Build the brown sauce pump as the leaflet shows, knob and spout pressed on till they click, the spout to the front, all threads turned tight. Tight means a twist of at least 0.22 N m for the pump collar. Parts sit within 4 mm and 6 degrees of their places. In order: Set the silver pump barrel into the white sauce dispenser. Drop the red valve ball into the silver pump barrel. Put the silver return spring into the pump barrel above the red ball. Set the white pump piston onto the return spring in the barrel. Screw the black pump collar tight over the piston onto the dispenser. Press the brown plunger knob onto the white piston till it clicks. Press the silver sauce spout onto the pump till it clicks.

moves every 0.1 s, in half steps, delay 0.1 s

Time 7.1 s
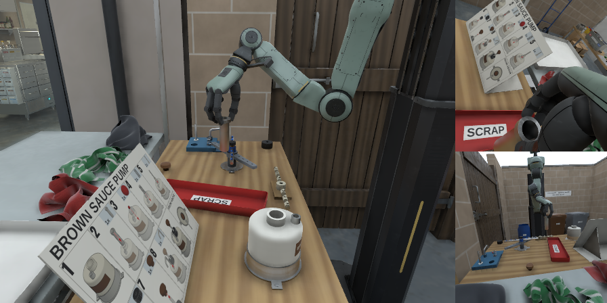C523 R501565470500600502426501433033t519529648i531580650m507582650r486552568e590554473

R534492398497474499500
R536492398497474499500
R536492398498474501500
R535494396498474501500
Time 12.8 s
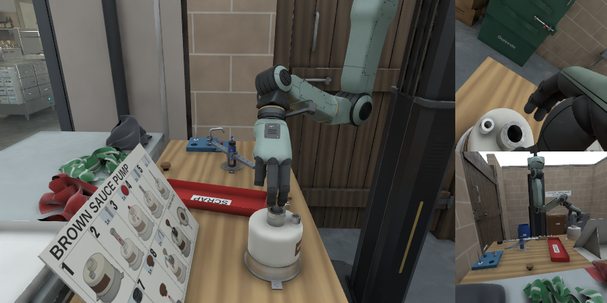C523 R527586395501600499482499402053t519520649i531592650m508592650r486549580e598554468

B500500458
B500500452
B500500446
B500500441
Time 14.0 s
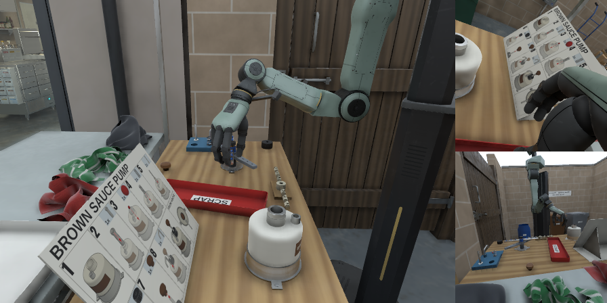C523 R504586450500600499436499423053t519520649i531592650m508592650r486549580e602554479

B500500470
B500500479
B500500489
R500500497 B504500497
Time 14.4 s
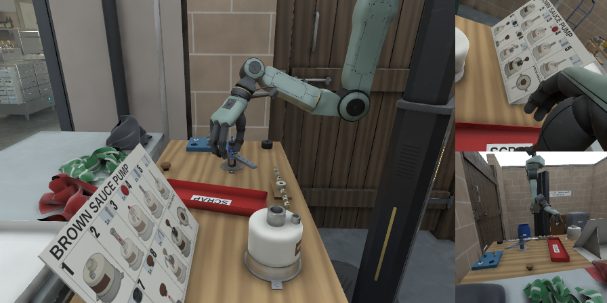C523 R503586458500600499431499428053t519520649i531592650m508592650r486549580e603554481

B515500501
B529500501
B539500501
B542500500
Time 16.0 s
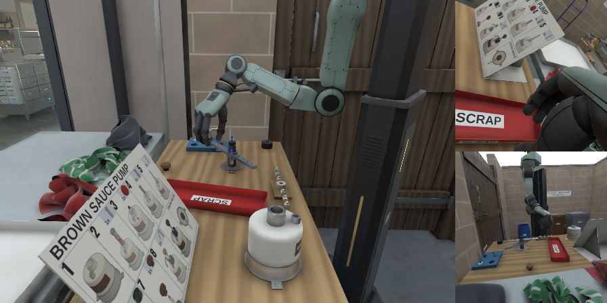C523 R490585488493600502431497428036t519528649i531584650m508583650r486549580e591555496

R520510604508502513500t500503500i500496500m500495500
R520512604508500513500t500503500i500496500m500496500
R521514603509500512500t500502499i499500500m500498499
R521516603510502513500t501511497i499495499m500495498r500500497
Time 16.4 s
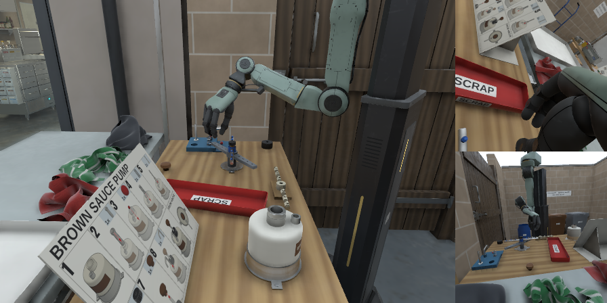C523 R494588511483598507431493428025t519534648i531578650m508578649r486549580e595554494

R518518603510502513500t500501500i500499500m500499500r500499500
R518520603509500512500t500504500i500498500m500498500r500500499
R517520605509500512500t500495502i500502501m500502502r500500502
R518524603510502513500t500501500i500499500m500499500r500500501
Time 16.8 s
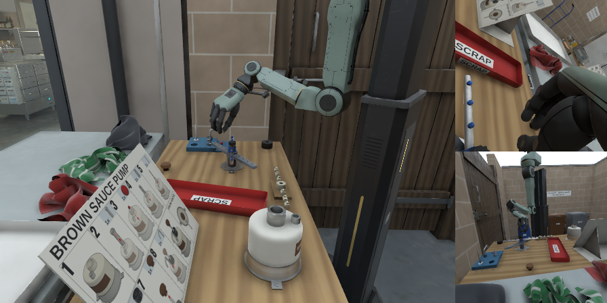C523 R498591534473595512432490428019t520538648i530577650m508576649r486548579e592555494

R518526603510502513500t500497501i500501501m500501501
R516528602509502512500
R516530602508502513500i500501500m500501500
R514534602508500513500t500499500
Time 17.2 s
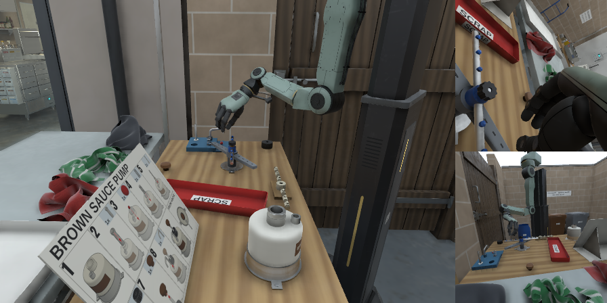C523 R501597557463591518432487428023t519535649i530577650m508577650r486548580e588554501

R512538598509500512500
R511544596510502513500
R509550592510502513500
R504558578509502512500
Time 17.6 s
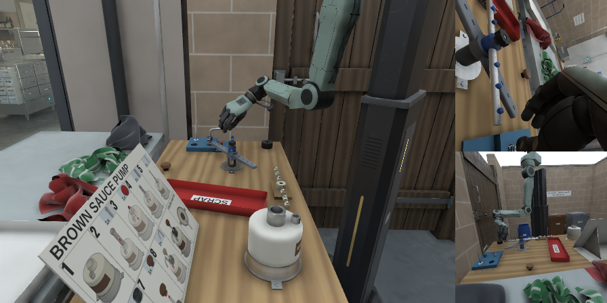C523 R504607578453585524434484427023t519535649i530577650m508577650r486548580e583553513

R498564563507502510500
R496556542507502508500
R495540524504502505500
R497522508503500502500
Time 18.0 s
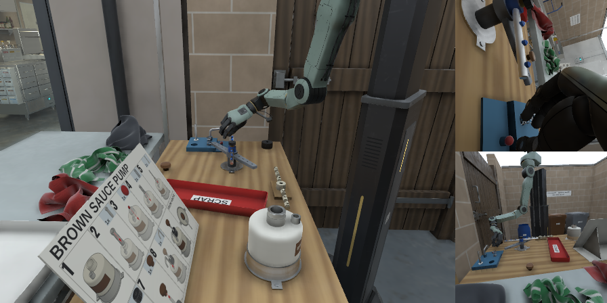C523 R503619589448581527434482427023t519535649i530577650m508577650r486548580e580550522

hold
hold
hold
R492510504
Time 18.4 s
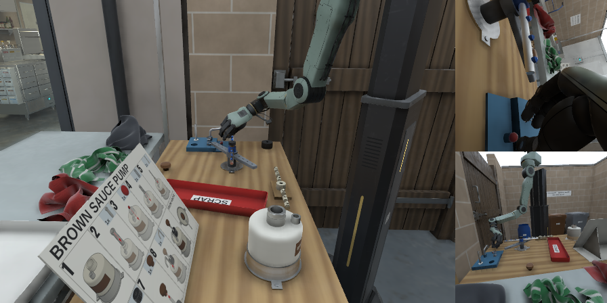C523 R503620589448581528434483427023t519535649i530577650m508577650r486548580e580550523

R484522508
R481528508
R481530508t500502500i500499500m500499500
R484526508t500506500i500495500m500495500
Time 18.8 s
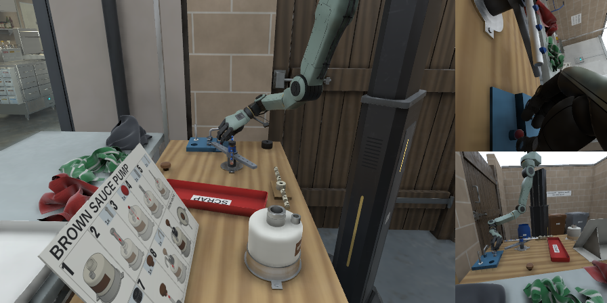C523 R499626591448581528434483427023t519535649i530577650m508577650r486548580e577548528

R487520508
Rt500505500i500495500m500495500
R499502502498502499500t500505500i500495500m500495500
R500500500t500505500i500495500m500495500
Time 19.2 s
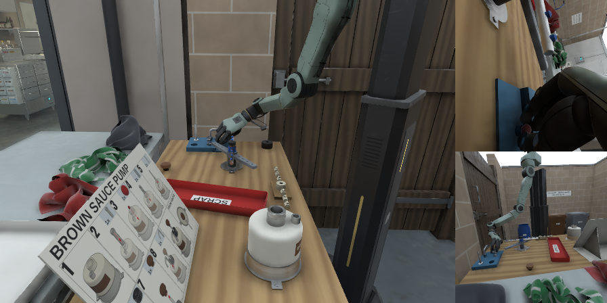C523 R497628592448581528434483427010t519541649i531571650m508571650r486548580e575547531

Rt500500499i500499500m500495500
R500500500499500502500t500499499m500495500
Rt501504499i500497499m500500499
R500500500t501510498i500495499m500499499r500500498
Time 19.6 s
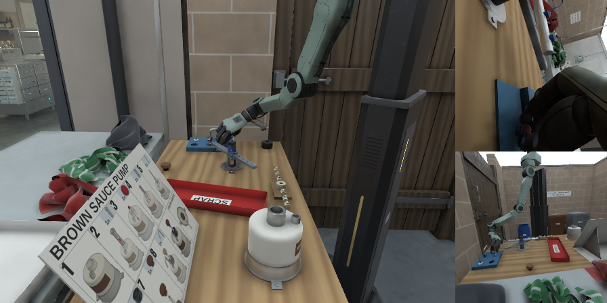C523 R497628592448581527434482428008t519541649i531570650m508567650r486548580e575547531

Rt501511498i499495499r500500496
R501498498m500497499
R509484494i499494498r500500496
R518470489r500500497
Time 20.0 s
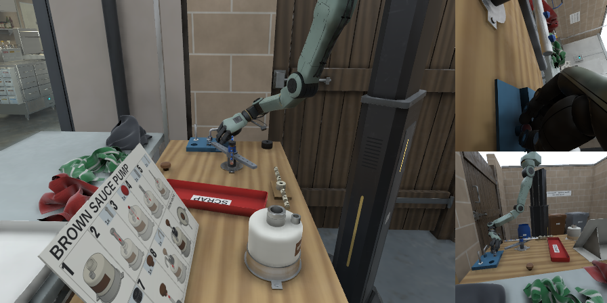C523 R498627592448581527434482428006t519544649i531570651m509568650r486548575e576548530

R519460484r500500497
R509454482t501509497i498494498m499496498r500501497
R475450476498502496500t501510497i498493498r500501497
R442446467496504495500t502511497r500501497
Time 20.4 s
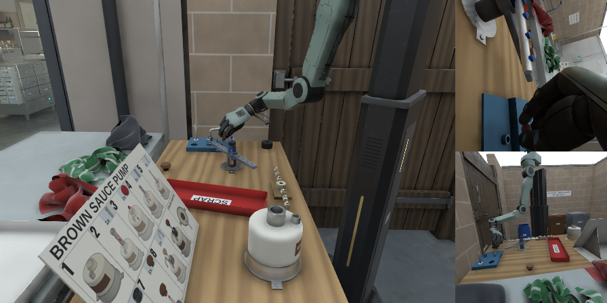C523 R498617587449582527433482428005t519544649i531570651m508567649r486549571e579551521

R431446456495504494500r500501497
R435446444495504494500
R440448433495504496500
R446452425495504496500t502510497i498492497r500502499
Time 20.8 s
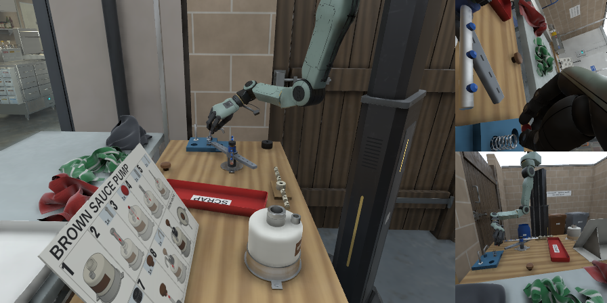C523 R484605575455585526429483431005t519544649i531570651m508567649r486550568e578552515

R453456420495504496500
R459460415495504496500
R464466411494504495500
R471468409494504495500
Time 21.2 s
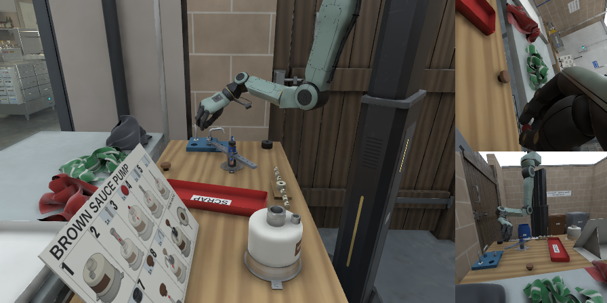C523 R474596556459588525426484435005t519544649i531570650m508566649r486552567e580553507

R477470403495504496500
R481474401495504496500
R484476401494504495500
R486478402494504495500
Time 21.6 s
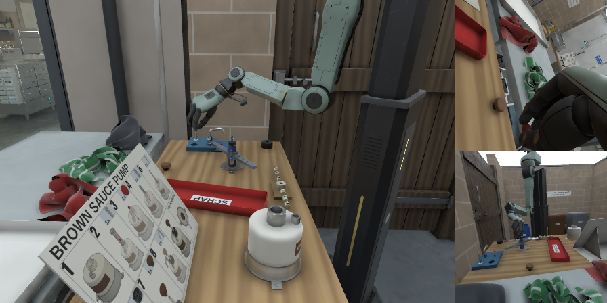C523 R470590534464590523423485438005t519544649i531570650m508566649r486552567e584554500

R490480403494502495500
R494482401494502495500
R498484399494504495500
R499486397494504495500
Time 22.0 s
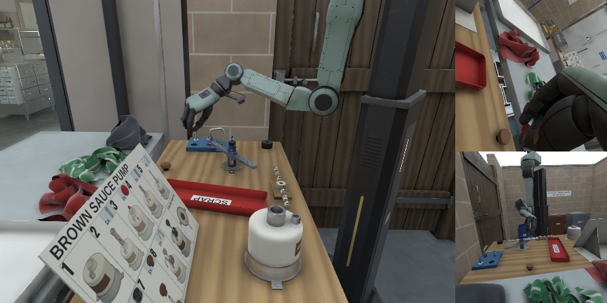C523 R469586512469593520420486441005t519544649i531570650m508566649r486552567e588554497

R501488398495504494500
R505488399495504494500
R508490399494504495500
R510490400494504495500
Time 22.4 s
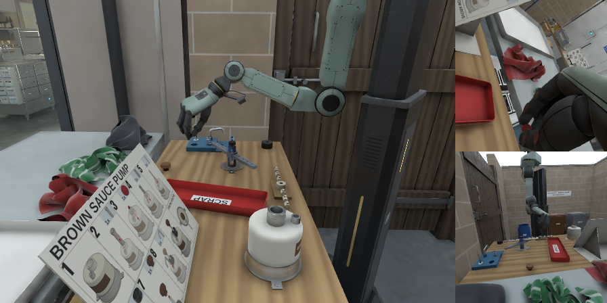C523 R470584489474595518418488445005t519544649i531570650m508566649r486552567e590555496

R512490400494502495500
R514492398492502494500
R517494400492504494500
R518496402495504494500
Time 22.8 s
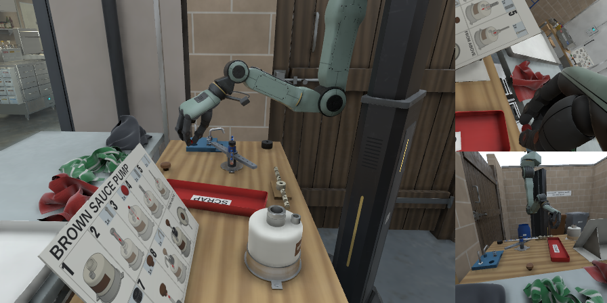C523 R473582466478597515415489448005t519544649i531570650m508566649r486552567e589555495

R522496400495504494500
R527498400495504494500
R530498403494504495500
R532498404492504494500
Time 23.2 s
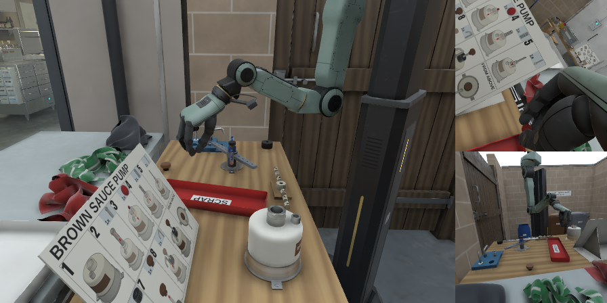C523 R479582444483598513413491451005t519544649i531570650m508566649r486552567e585554493

R533500405493504492500
R538502406495504494500i498491497m500498499
R544504408494502495500
R548506411493502492500
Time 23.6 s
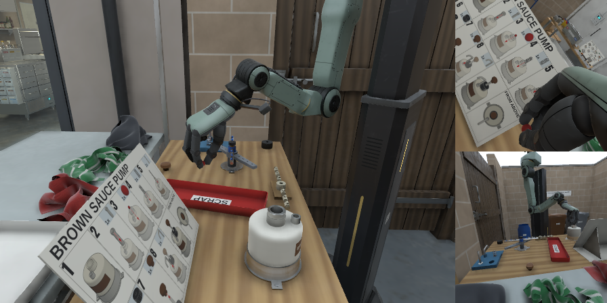C523 R487582423488599509411493454005t519544649i531570650m508566649r486552567e582554488

R553504415493504492500
R560508420495504494500
R566510425495504494500
R571510431493504492500
